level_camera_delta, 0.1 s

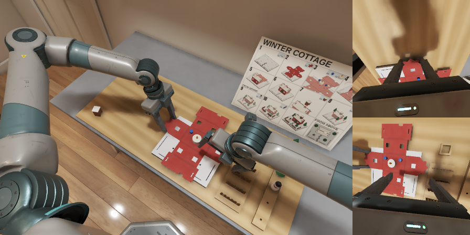R 127 671 273, -12 96 24, 80 24 -54, 128. L -49 722 441, 22 97 -14, 55 0 83, 59. Base. Camera 759, -2 84 54, 100 2 0

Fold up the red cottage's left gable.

R494501502502499501500 L505482497500500500499 B500500500
